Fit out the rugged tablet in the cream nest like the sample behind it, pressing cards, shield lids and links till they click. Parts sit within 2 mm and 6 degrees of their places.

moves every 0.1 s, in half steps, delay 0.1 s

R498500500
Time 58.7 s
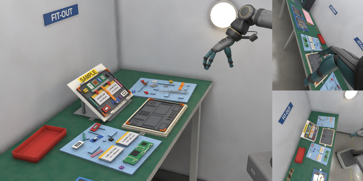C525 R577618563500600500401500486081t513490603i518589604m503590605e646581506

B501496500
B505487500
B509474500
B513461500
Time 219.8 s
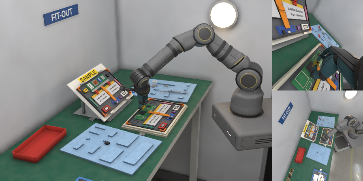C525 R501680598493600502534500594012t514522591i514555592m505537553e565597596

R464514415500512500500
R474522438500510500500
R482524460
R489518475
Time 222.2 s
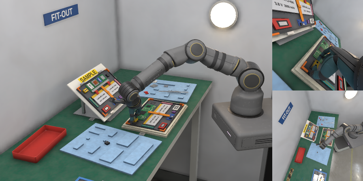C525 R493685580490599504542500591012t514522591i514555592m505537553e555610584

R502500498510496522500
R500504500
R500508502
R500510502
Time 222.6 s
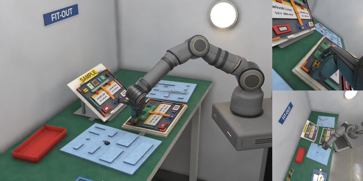C525 R493686580478597509540500592012t514522591i514555592m505537553e557605584

R500512502
hold
hold
hold
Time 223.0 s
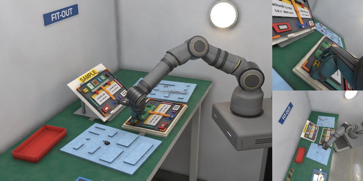C525 R493687580478597509540500592012t514521591i514555592m505537553e557606584

Rt500503499i500496499m500501499
R500500500t500501500i500499500m500501500
R500498500500500500500t500499500i500501500m500499500
R500496500t500498500i500502500m500499501
R500490502t500497500i500503500
R501480504i500504500m500500503
R503474515500496500500m500500505
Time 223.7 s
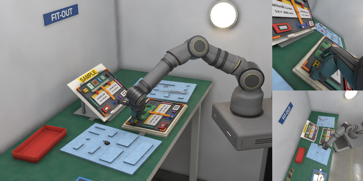C525 R493687580478597510540500592015t514520591i514557592m505537554e557606584

R506472532500490498500m500500505
R511480566499482496500m500500505e526464544
R515490595499474494500m500500504
R521496619497468493500m500500503
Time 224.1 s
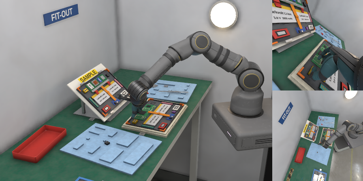C525 R494682586478597508535500594017t514518591i514560592m505536559e560601587

R525498630498464491500
R525498636498462491500
R525500638500462492500
R523500635500462492500
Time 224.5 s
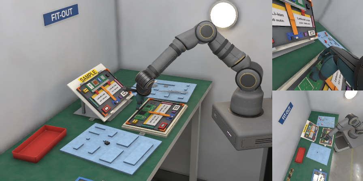C525 R498682608482598502514500599017t514518591i514560592m505536562e568593598

R523498635500462492500
R523498635500462492500
R523498635502464492500
R523500625502466492500
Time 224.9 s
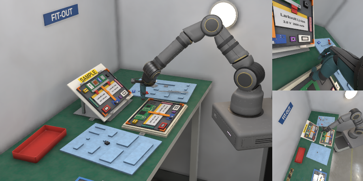C525 R503682632487599498490501600017t514518591i514560592m505536562e577589607

R520502612502468492500
R516512591501474494500
R512522570503480496500
R509524547502486498500
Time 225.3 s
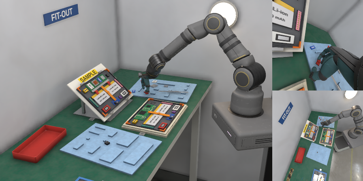C525 R507683652492600497471501596017t514518591i514560592m505536562e582590614

R504522529
R501514516500496500500
R500508508
R499504504
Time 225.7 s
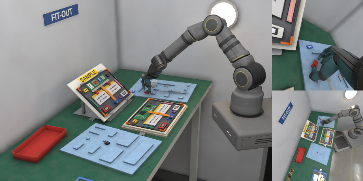C525 R508687659493600497464500593017t514518591i514560592m505536562e582592618

R500502502
hold
hold
hold
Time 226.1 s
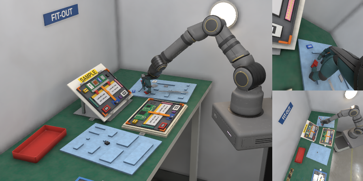C525 R508687660493600497464500593017t514518591i514560592m505536562e582593618

hold
hold
R498500498
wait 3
Rt500503500i500497500
R500502502t500506500i500495500
R499506506502498500500i500495500
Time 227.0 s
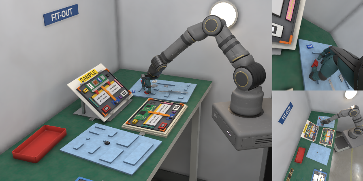C525 R508688660493600497464500593014t514521591i514558592m505536562e582593618

R498510508i500495500
R499512506
R500512502t500501499
Rt500502499
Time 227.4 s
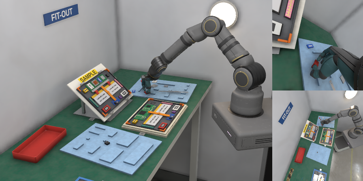C525 R508689661493600498463500593008t514524591i515553592m505536562e581594619

Rt500499499i500498499
Rt500501499i501496499m500500499
Rt500503499i501494498m500500497
Rt501504499
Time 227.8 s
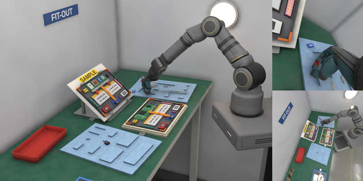C525 R508690661493600498463500593006t514525590i515551591m505536561e581594619

Rt500499501i500500501m500500499
Rt500502501i500497502m500500503
Rt500503501
Ri500495500
Rt500502500i501496500
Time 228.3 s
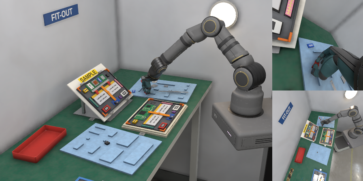C525 R508690661493600498463500593001t515528591i516546592m505536562e581594619

Rt500502499i500498499
Rt501504498i501497497m500500498
Rt500504498m500500497
R498498500t500505498i501495498
R498490500i501494498m500500497
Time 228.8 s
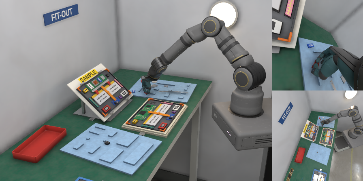C525 R508690661493600498463500593000t515529590i516546592m506536560e581594619

R501478496t501506497i501494497m500500497
R504468480500492500500
R509462457500482500500t501506497m500500497
R516462422500464500500
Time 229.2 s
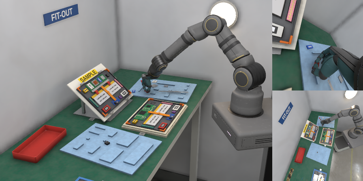C525 R508686659493600497461500592000t515529591i516545592m506536557e582592618

R522466392500450500500
R527480367500440500500m500500498e550450447
R529492359500436500500
R528500363498438498500
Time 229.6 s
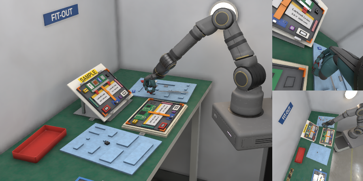C525 R512681640494600496435499576000t514529591i516545592m506537555e590583610

R527504379498444498500m500501499
R520510400498454498500
R516518424498466498500
R510522449498478500500
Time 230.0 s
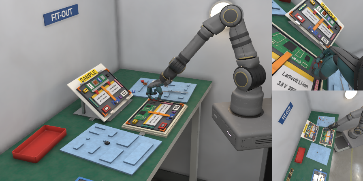C525 R517682617496600495413500549000t514529591i516545592m506537553e595578601

R506520471498486500500
R503514484
R502508492500496500500
R501504496500498500500
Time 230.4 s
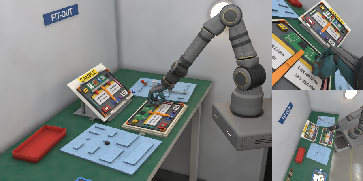C525 R518684613497600494410500544000t514529591i516545592m506537553e595579603

R498502498
hold
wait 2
R500498500496502501500
R500496500485512501500
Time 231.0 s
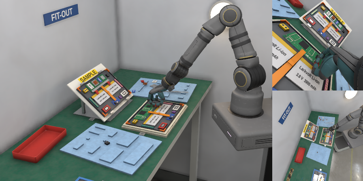C525 R518685613497600494410500543000t514529591i516545592m506537553e595579603

R498494500477518503500
R498494500479518504500
R498498500487512503500
R500504500494506501500
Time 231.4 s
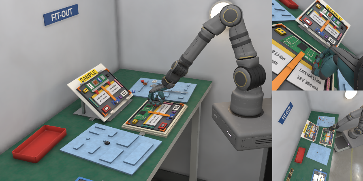C525 R517684612494598484414503550000t514529591i516545592m506537553e596579603

R500510500
R500514500
hold
hold
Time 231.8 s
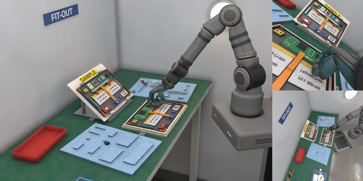C525 R518686612493598481415504552000t514529591i516545592m506537553e595580606

hold
R498498500
hold
hold
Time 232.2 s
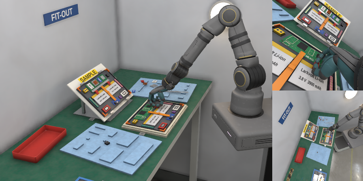C525 R517686612493598481415504552000t514529591i516545592m506537553e595580606

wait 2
R500504500
R500506500
hold
R500500500
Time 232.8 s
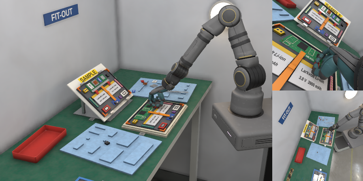C525 R518686612493598481415504552000t515529591i516545592m506537553e595580607

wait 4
Rt502506498m500500499
hold
R498498502504500501500
R498494502510498502500
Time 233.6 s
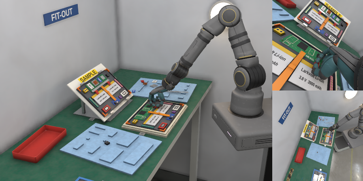C525 R518686612493598482415504552000t515529591i516545592m506537552e595580607

R498494502512498502500
R498496502
R498500502504500501500
R498506500
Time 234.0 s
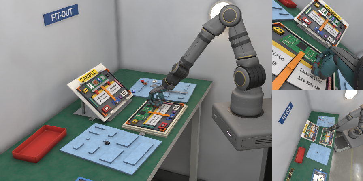C525 R517686612492599487414500552000t515529591i516545592m506537552e595580606

R500508500
hold
hold
hold
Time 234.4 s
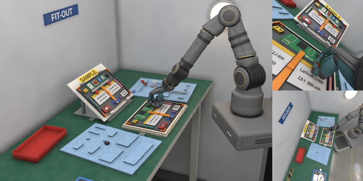C525 R517686613492599487415500552000t516529591i516545592m506537552e595580608

R500506500t501507496i501494497
R500510500t501509495i501492496
R498516500
R498520500
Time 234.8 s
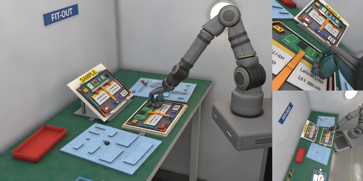C525 R517687613492599487414500552000t516529591i517545592m506537552e595581608

R500524500
R500524500t500509497i501492496
R500526500
hold
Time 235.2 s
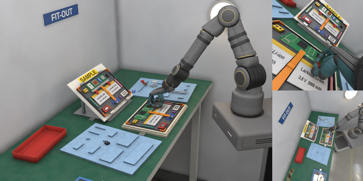C525 R517688613491599487415499552000t517529589i517545591m506537552e594582610

R498516498
R498508498
R498500498
R498496498
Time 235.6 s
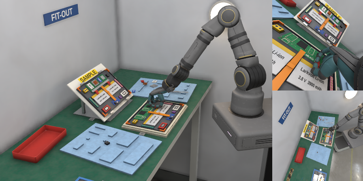C525 R517687613492599487415500552000t517529590i518545591m506537552e594581609

R498496500
hold
hold
R500502500
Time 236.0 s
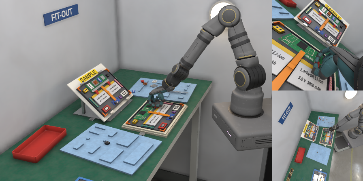C525 R517687612492599487414500552000t515529591i519545592m506537552e595580608

hold
hold
R498506500
R498512500
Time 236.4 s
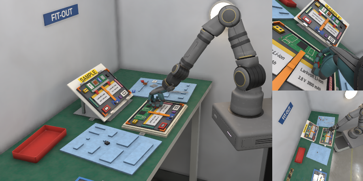C525 R517687612492599487414500552000t515529591i519545592m506537552e595580608

R498518500
R500524502
R500528502
R500532500
